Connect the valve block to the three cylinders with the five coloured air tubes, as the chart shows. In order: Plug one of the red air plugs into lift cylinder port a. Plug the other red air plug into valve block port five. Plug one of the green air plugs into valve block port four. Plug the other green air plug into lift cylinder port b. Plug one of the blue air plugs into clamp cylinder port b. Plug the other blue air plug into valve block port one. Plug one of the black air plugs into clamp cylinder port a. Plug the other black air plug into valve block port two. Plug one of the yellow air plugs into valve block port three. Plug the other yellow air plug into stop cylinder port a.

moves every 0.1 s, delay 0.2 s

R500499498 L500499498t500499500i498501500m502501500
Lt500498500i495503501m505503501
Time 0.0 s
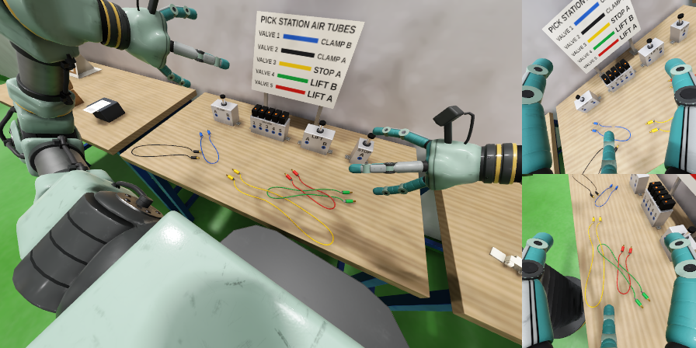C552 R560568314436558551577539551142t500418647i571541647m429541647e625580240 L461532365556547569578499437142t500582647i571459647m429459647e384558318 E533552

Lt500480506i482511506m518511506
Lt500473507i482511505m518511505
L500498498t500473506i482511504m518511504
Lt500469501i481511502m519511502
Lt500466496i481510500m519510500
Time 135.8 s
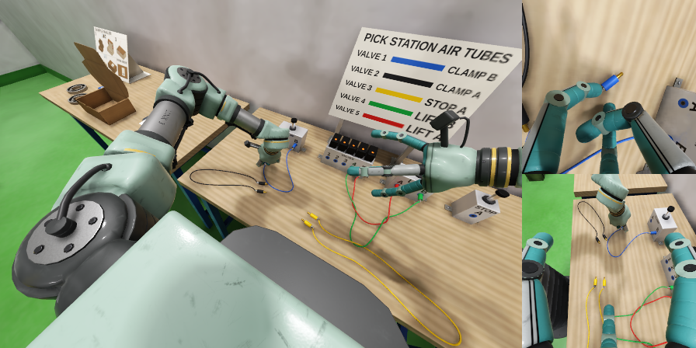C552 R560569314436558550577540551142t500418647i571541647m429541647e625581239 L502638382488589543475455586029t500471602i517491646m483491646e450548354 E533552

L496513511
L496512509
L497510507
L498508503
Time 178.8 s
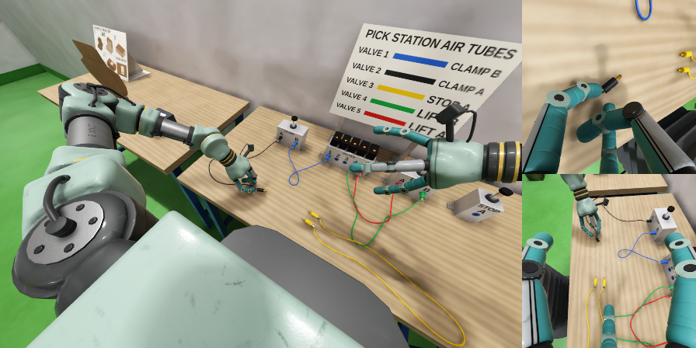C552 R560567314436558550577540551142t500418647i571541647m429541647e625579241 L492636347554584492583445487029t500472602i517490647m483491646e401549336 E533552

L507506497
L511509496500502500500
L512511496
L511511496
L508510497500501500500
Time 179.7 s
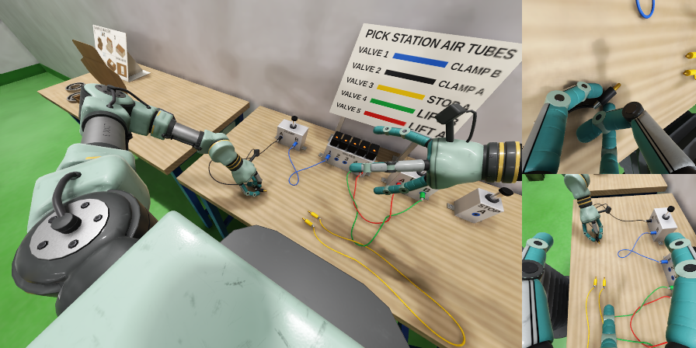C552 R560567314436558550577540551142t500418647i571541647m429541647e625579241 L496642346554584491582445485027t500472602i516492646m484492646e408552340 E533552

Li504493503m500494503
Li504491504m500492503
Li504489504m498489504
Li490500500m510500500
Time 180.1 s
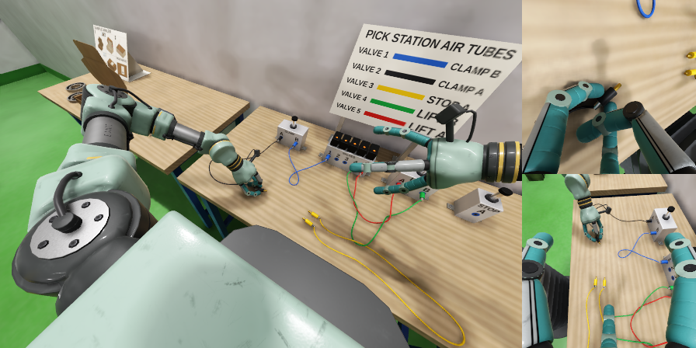C552 R560567314436558550577540551142t500418647i571541647m429541647e625579241 L497642346554584491582445485025t500472602i516493646m485493646e408552341 E533552

Li488504497m514503496
Li488504497
Li492500498m509499497
Li493497499m508496498
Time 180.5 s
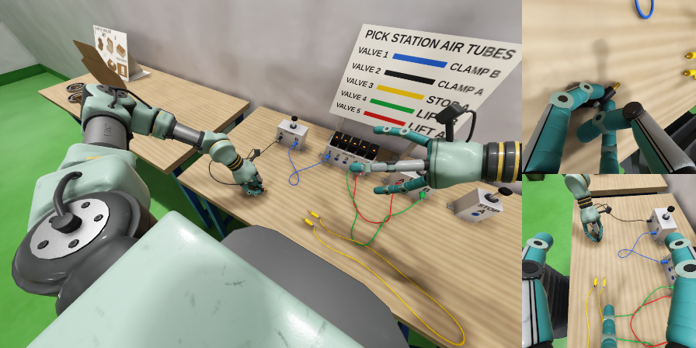C552 R560567315436558550577540551142t500418647i571541647m429541647e625579241 L497642346554584491582445485021t500472602i513494646m488495647e408552341 E533552

Li494496499
Lt500500499
hold
hold
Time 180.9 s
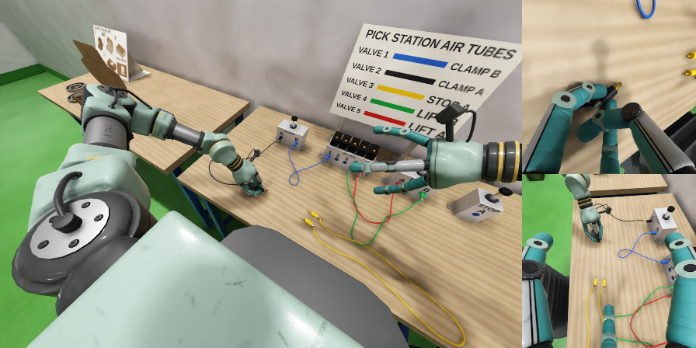C552 R560567314436558550577540551142t500418647i571541647m429541647e625579241 L497642346554584491582445485021t500472601i513495646m488495646e408552341 E533552

hold
Li490504496m510504496
Lt500500501i483507490m517507490
hold
Li484504491m516504491
Li484502492m516501492
Lt500500498i485501493
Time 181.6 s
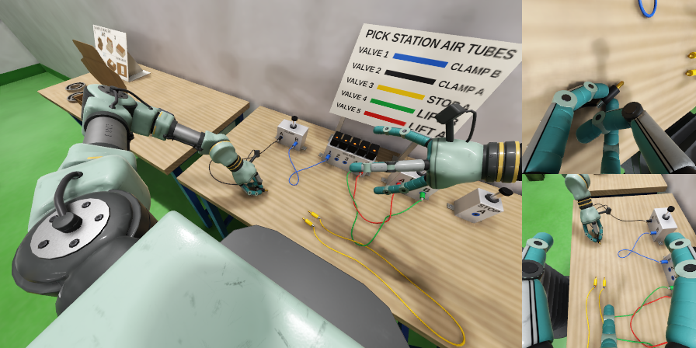C552 R560567314436559550577540551142t500418647i571541647m429541647e625579241 L497643346554584491582445485019t500472602i512499645m488500645e408553340 E533552

hold
hold
hold
hold
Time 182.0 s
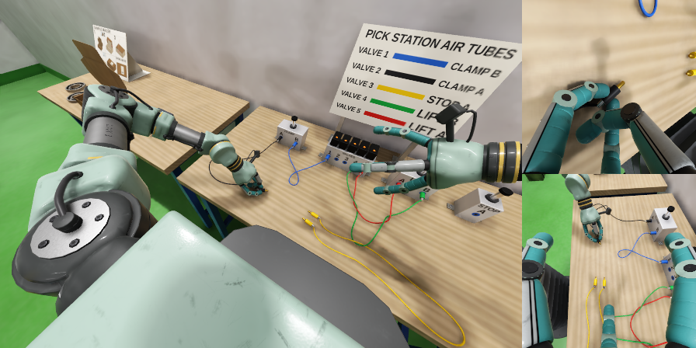C552 R560567314436558550577540551142t500418647i571541647m429541647e625579241 L497643346554584491582445485019t500472600i512499645m488500645e408553340 E533552

hold
L502490499500497501500
L506480500500493501500
L519468502500486501500
L532463505500481501500
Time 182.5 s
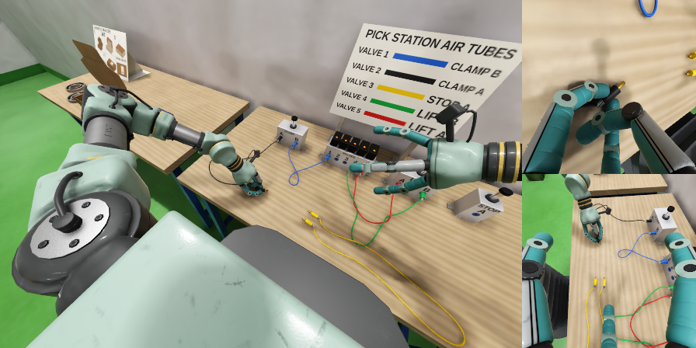C552 R560567314436558550577540551142t500418647i571541647m429541647e625579241 L497642346553584491583446487019t500472600i512499645m488500645e408552340 E533552

L546465507500477501500
L553470509500476501500
L558478511500475501500
L557483511500476500500
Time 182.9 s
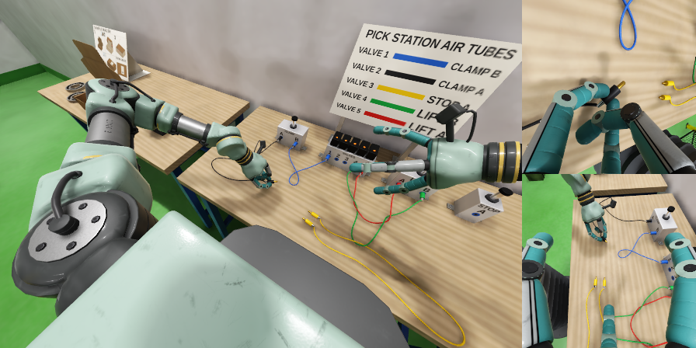C552 R560567314436559550577540551142t500418647i571541647m429541647e625579241 L510630349553585505584447508019t500472600i512499645m488500645e415550344 E533552

L542489507501483500500
L522494503
L505497500500497500500
L499498499500499500500
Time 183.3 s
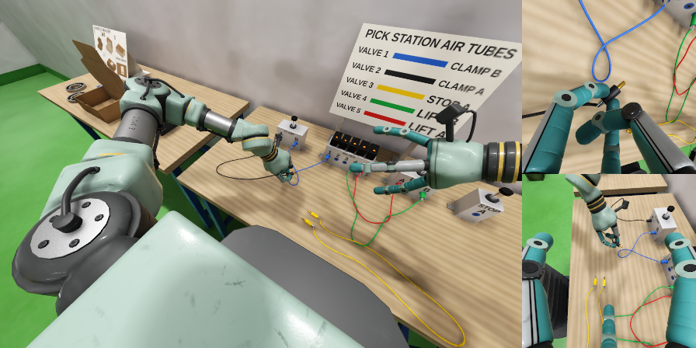C552 R560567314436558550577540551142t500418647i571541647m429541647e625579240 L525626352550585516581448526019t500472600i512499645m488500645e429552350 E533552

hold
L500499499
hold
L504499499500499500500
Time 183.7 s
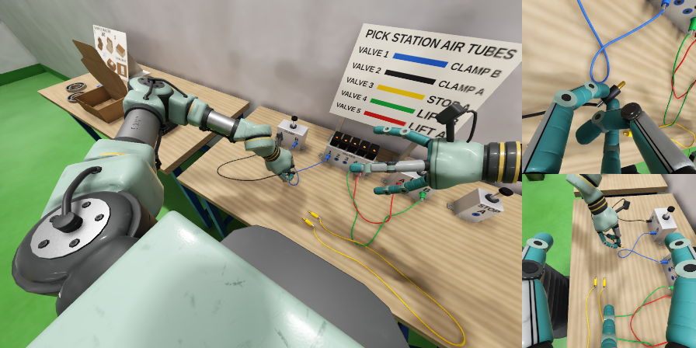C552 R560567314436558550577539551142t500418647i571541647m429541647e625579241 L525625353550585516581448526019t500472600i512499645m488500645e430552350 E533552

L521497503500492500500
L541496508500484500500
L558496513500478501500
L564498515500476501500
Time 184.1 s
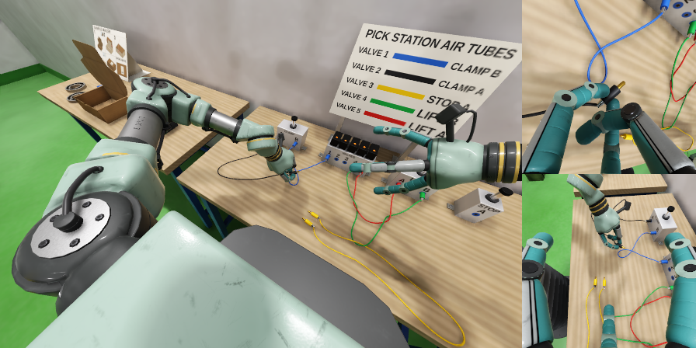C552 R560567314436559550577540551142t500418647i571541647m429541647e625579241 L531625354549585520579448532019t500472600i512499645m488500645e436553351 E533552

L565501515500475501500e580506501
L563503515500475500500
L561506516500475500500
L557510518500476500500
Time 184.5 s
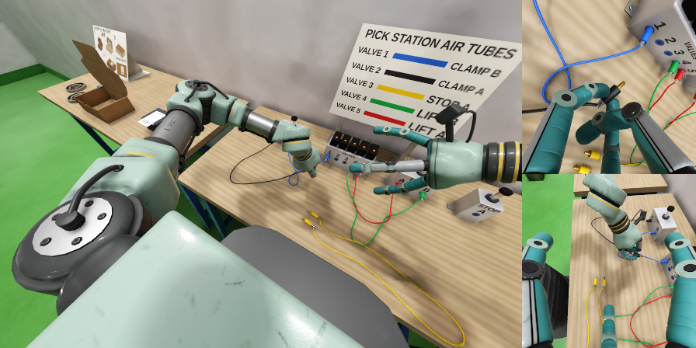C552 R560567314436558550577540551142t500418647i571541647m429541647e625579240 L552627360540586532567449554019t500472600i512499645m488500645e461556353 E533552

L548513517500478501500
L538515516500481501500
L525512512500486500500
L513510509500491500500
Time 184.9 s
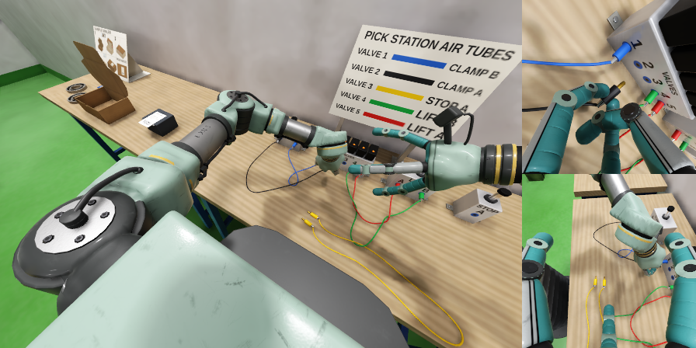C552 R560568314436558550577540551142t500418647i571541647m429541647e625580240 L568630366531587540553450568019t500472600i512499645m488500645e479560349 E533552

L504505505
hold
hold
hold
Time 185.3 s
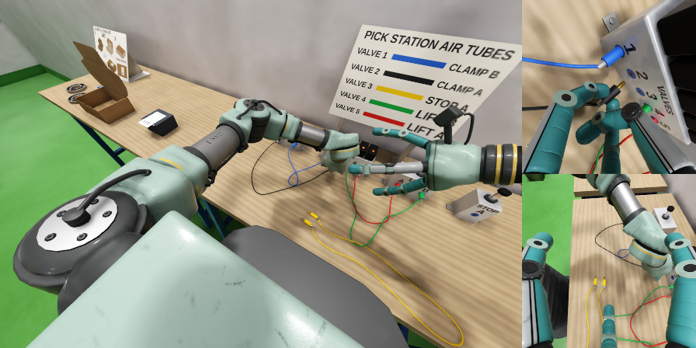C552 R560568314436558550577540551142t500418647i571541647m429541647e624580240 L573634370526587542545450574019t500472600i512499645m488500645e489563345 E533552

hold
hold
hold
hold
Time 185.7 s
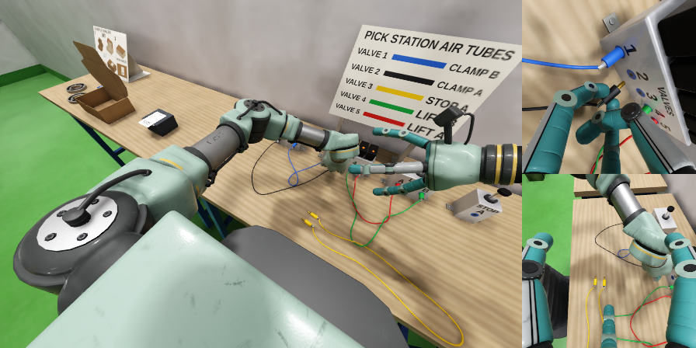C552 R560568314436558550577540551142t500418647i571541647m429541647e624580240 L573634370526587543546450574019t500472600i512499645m488500645e489563345 E533552

L497499500
hold
hold
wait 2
L501498502
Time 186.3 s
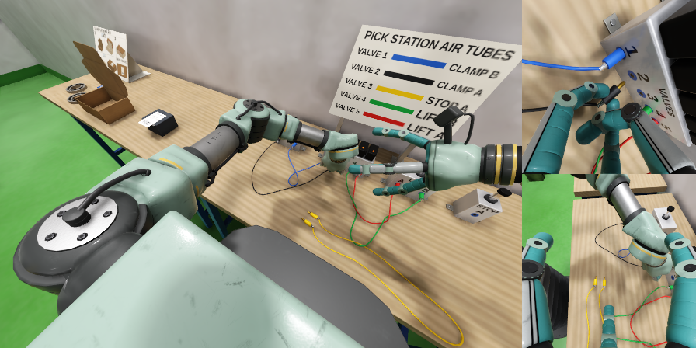C552 R560568314436558550577540551142t500418647i571541647m429541647e625580240 L572634370526587543546450574019t500472600i512499645m488500645e489563345 E533552

L503498505499501501500
L504498507498502501500
L503498506
L502498505
L501498504
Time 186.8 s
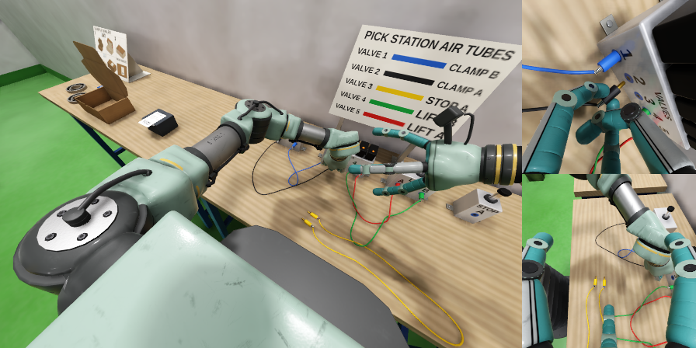C552 R560568314436558550577540551142t500418647i571541647m429541647e625580240 L574634372526588541547452574019t500472600i512499645m488500645e490563345 E533552

L502498504
L502498505
hold
hold
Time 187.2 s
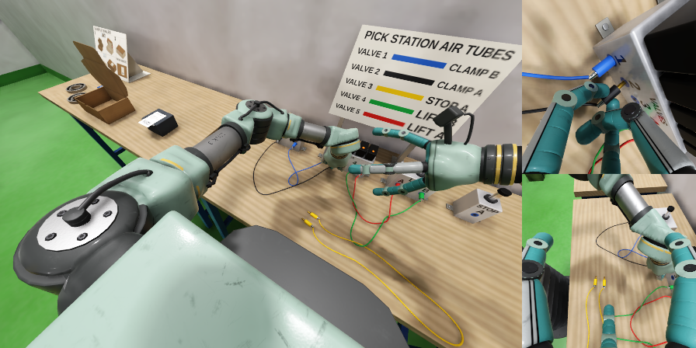C552 R560568314436558550577540551142t500418647i571541647m429541647e625580240 L575634374526588540547452574019t500472600i512499645m488500645e491563344 E533552

hold
hold
L499499501
L500499502501500501500
L502499502504500507500
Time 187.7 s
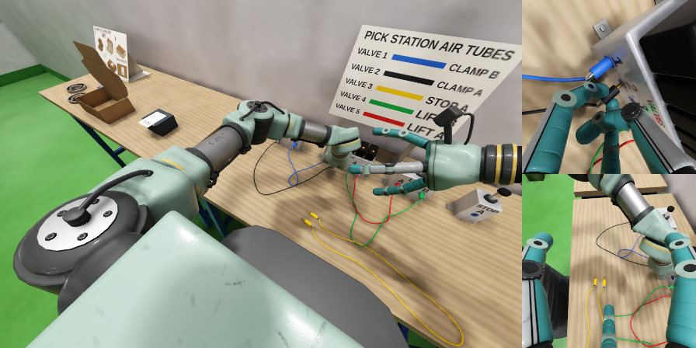C552 R560568314436558550577540551142t500418647i571541647m429541647e625580240 L575634374526588540547452574019t500472600i512498645m489499645e491563344 E533552

L503499501508500513500
L504498500511500518500
L504498501512500517500
L502497502505500507500
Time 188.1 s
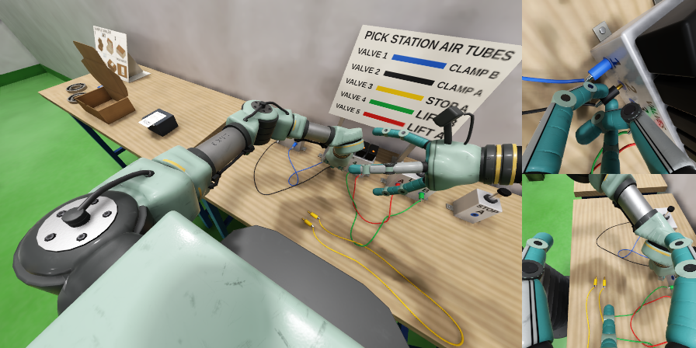C552 R560568314436558550577540551142t500418647i571541647m429541647e625580240 L575634375521588543550453572019t500472600i512497645m489498645e496562343 E533552

L499497504497500494500
L496497505491500485500
L495498505489500482500
L496498504492500486500
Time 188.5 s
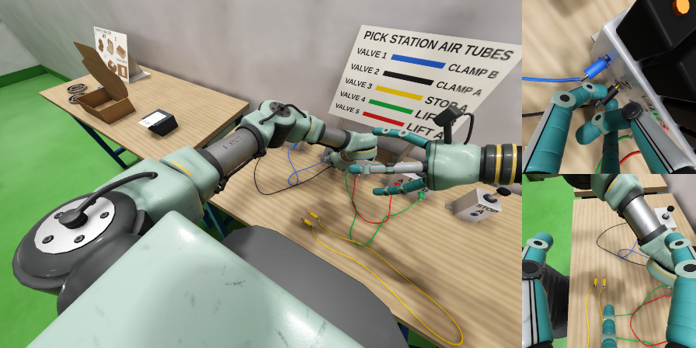C552 R560568314436558551576540551142t500418647i571541647m429541647e624580241 L576634376513587548555453570019t500472600i512496645m489498645e499561341 E533552

hold
hold
hold
hold
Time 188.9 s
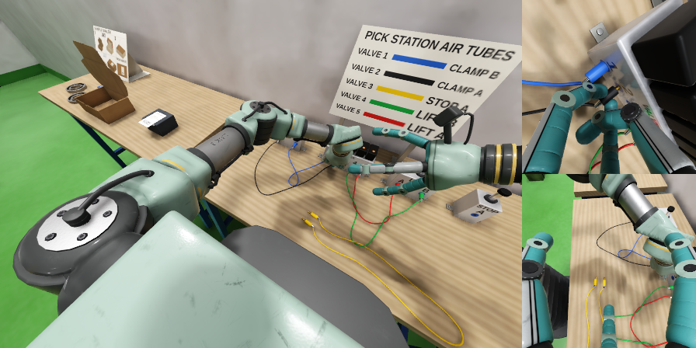C552 R560568314436558550577540551142t500418647i571541647m429541647e625580240 L576634376525588541548452574020t500472600i512496645m489497646e493563344 E533552

hold
Lt500500501i503498499m497497499
Li507496499m493496499
Lt500500502i507496499m493496499
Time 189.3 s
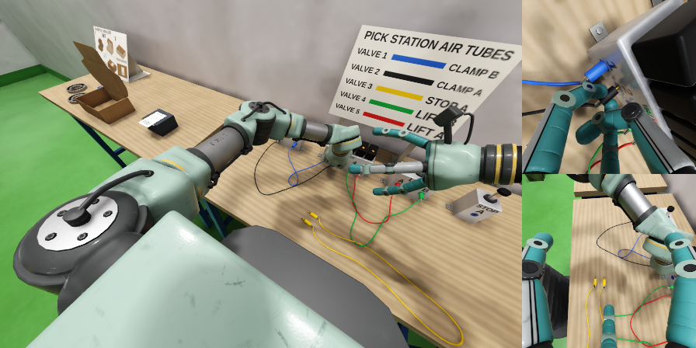C552 R560568314436558550577540551142t500418647i571541647m429541647e625580240 L576634376526588540548452574020t500472601i513496645m488496645e493563344 E533552

Li508496499m492496499
Li509495500m496498501
Lt500500498i510495501m500500501
Li508496503
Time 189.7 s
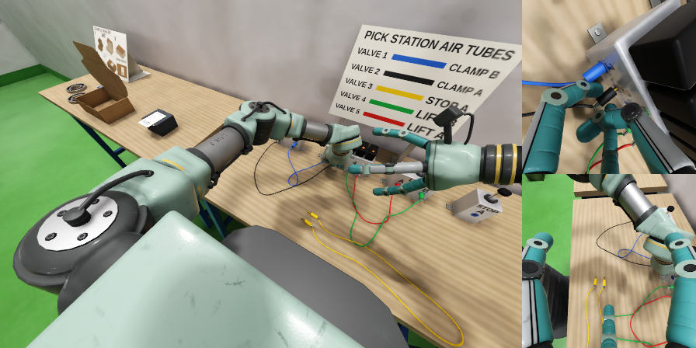C552 R560568314436558550577540551142t500418647i571541647m429541647e624580240 L576634376526588541548452574031t500472603i520492643m480492644e492563344 E533552

Li502499504
Li494503502
Li493504501
Lt500500501i493505501
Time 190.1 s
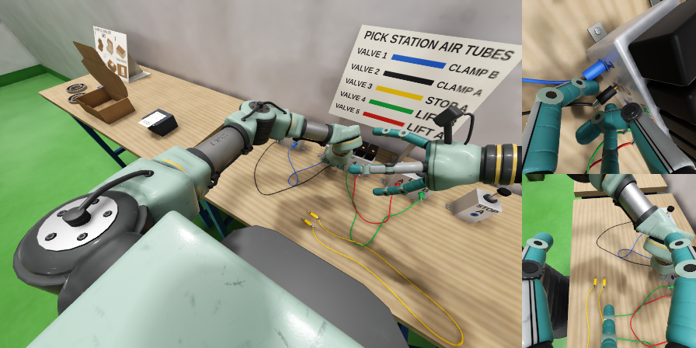C552 R560568314436558550577540551142t500418647i571541647m429541647e624580240 L576634376526588541548452574032t500472600i521491646m482493645e493563344 E533552

Li494505500
Lt500500502i497504500
Li501500499
Li503497500m501500501
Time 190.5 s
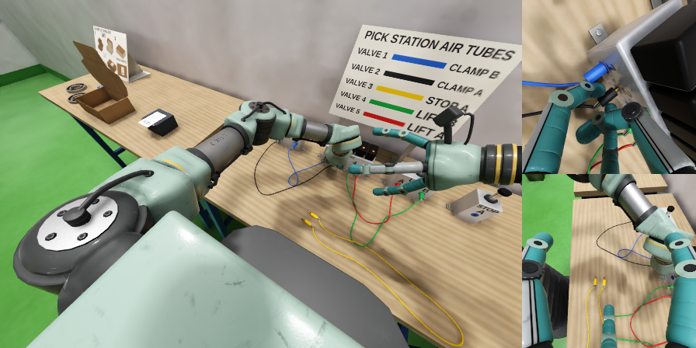C552 R560568314436558550577540551142t500418647i571541647m429541647e625580240 L576634376526588541548452574026t500472601i514496646m482493645e493563344 E533552

L499498498i504496500
Li502496501m501499501
hold
Li500496501m501499500
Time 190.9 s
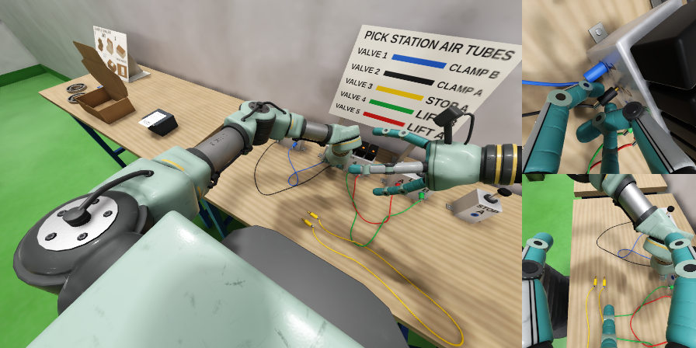C552 R560568314436558550577540551142t500418647i571541647m429541647e625580240 L576634376526588541548452574028t500472602i517493646m482492646e493563344 E533552

Li501496501
Li501496501
Li502497500
L497498496500499499500i502499500
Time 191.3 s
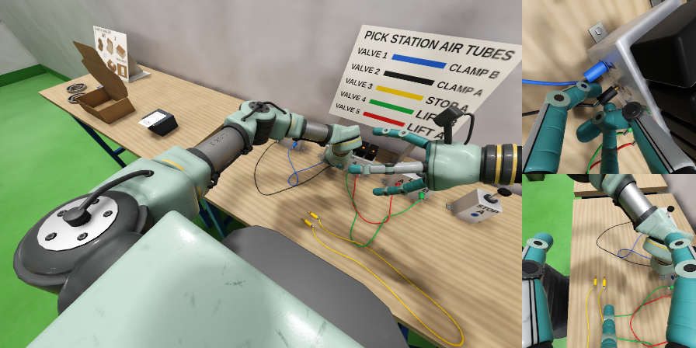C552 R560568314436558550577540551142t500418647i571541647m429541647e624580240 L576634376526588541548452574029t500472602i517489647m483491646e493563344 E533552

L494499492501498499500i502502499
L493499489501498498500i500503499
L493500490502498499500i499502500m500499500
Li498501500
hold
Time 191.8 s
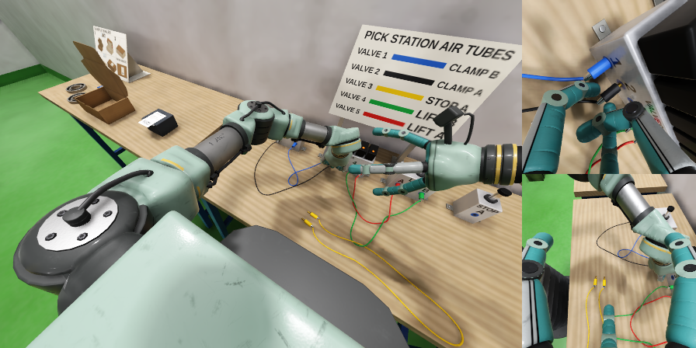C552 R560568314436558550577540551142t500418647i571541647m429541647e624580240 L575634373526587542546451574030t500472602i518490646m483491646e491563345 E533552

L499499498i499500500
hold
hold
hold
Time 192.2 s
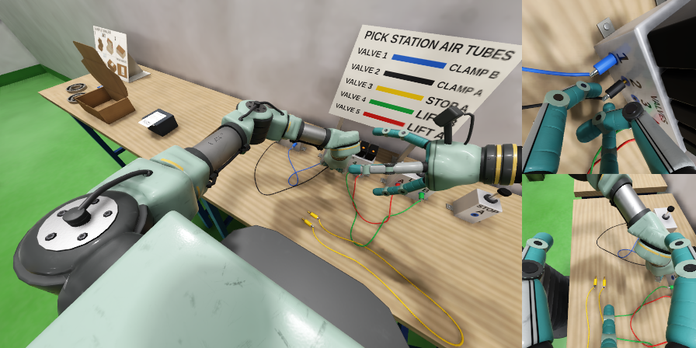C552 R560568314436558550577540551142t500418647i571541647m429541647e625580240 L574634373526587543545450574029t500472602i517491646m483491646e491563345 E533552

Li490505498m510506498
hold
Li490506498m510506498
Li490505497m510506497
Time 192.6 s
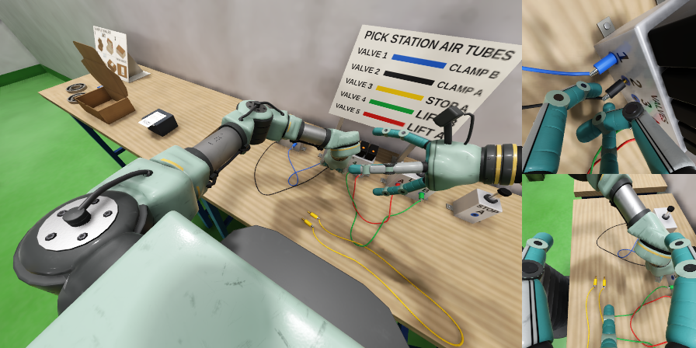C552 R560568314436558550577540551142t500418647i571541647m429541647e625580240 L574634372526587543545450574024t500472602i514492646m487493646e491563345 E533552

Lm512506495
Li488505495m513505495
Lt500500498i486506493
hold
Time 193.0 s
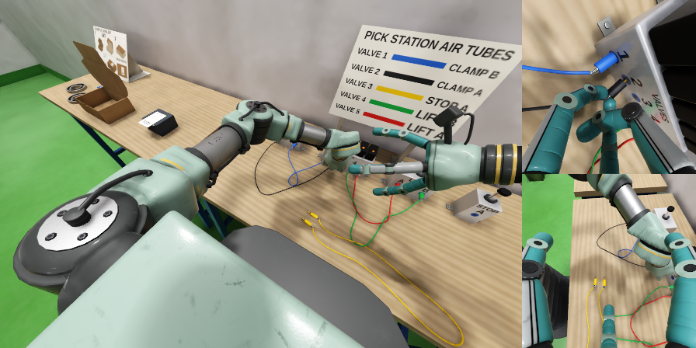C552 R560568314436558550577540551142t500418647i571541647m429541647e625580240 L574634372526587543545450574017t500472603i510496646m491496646e491563345 E533552

hold
L500498505
L501498508i487504494
L502497511
L503496513
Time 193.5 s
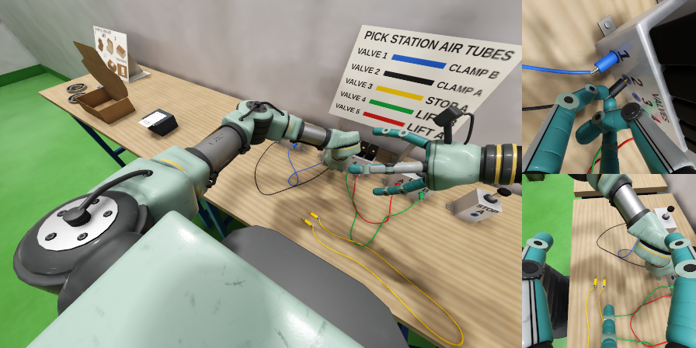C552 R560568314436558550577540551142t500418647i571541647m429541647e625580240 L574634373526587542545450574016t500472600i509496646m491496647e491564345 E533552

L504496514
L505497514501500500500t500500502m512508493
L506497513505500505500m512509493
L506498512510500512500t500500499
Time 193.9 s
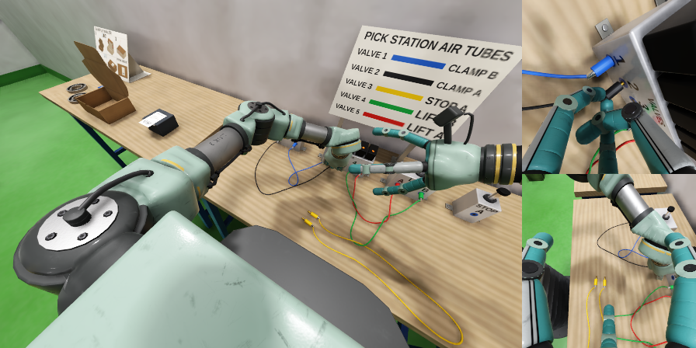C552 R560568314436558551577539551142t500418647i571541647m429541647e625580241 L575634375525587542546451574020t500472601i509490648m491490648e492564345 E533552

L507498510514500517500
L507498510514500517500
L504498511507500506500
L501498512499500494500
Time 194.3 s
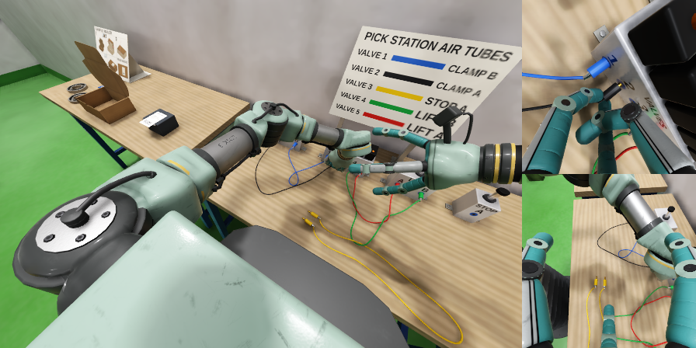C552 R560568315436558551577539551142t500418647i571541647m429541647e625580242 L577634376511586550554453570024t500472600i509487648m491488648e504561340 E533552

L498498514492500483500
L497498513491500480500
L496499509494500485500
L496500503
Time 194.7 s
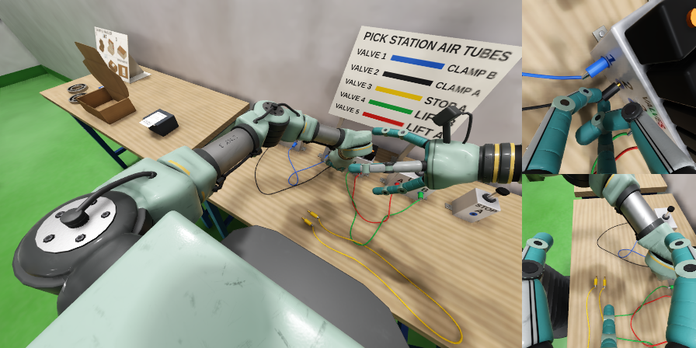C552 R560568315436558550577540551142t500418647i571541647m429541647e625580242 L576634376520588544549452573025t500472600i509486648m491487648e497562343 E533552

L497501499
L497501496501500498500
L497501496
L496500497
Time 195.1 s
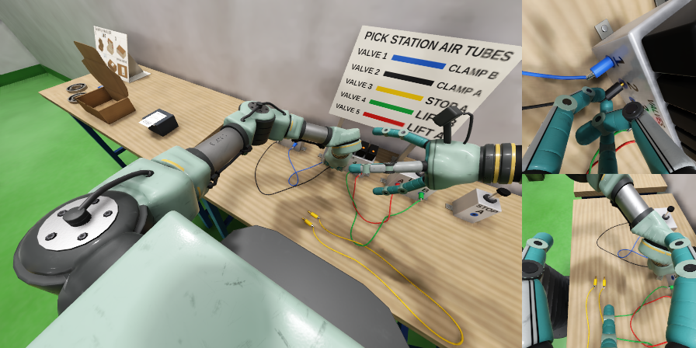C552 R560568315436558550577540551142t500418647i571541647m429541647e625580241 L575634374525587542546451574019t500472600i509492647m491492648e492564345 E533552

Lt500500501
Li488503494m513503494
hold
hold
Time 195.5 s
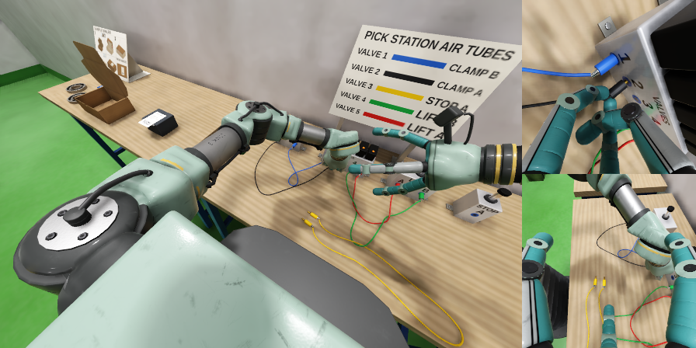C552 R560568314436558550577540551142t500418647i571541647m429541647e625580240 L574635373526587542545450574016t500472601i509496647m491496647e490564345 E533552

L501497503
L502496506t500500501
L503495509
L504495511
L505496513
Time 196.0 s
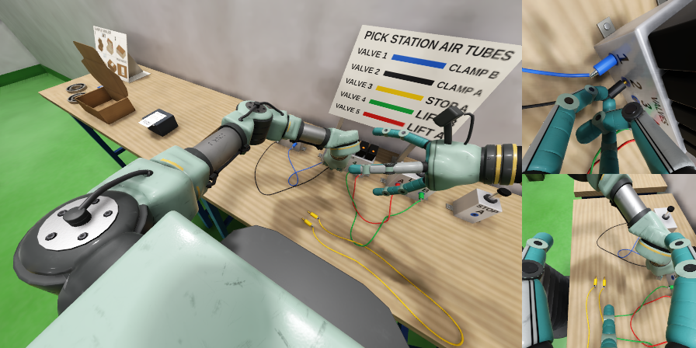C552 R560568314436558550577540551142t500418647i571541647m429541647e625580241 L574634374526587542545451574018t500472602i509494647m491494648e491564345 E533552

L505497513502500501500t500500498
L505497512506500506500i488510493m512510493
L506498511510500512500i488510493m513510493
L507498509513500517500m513511493
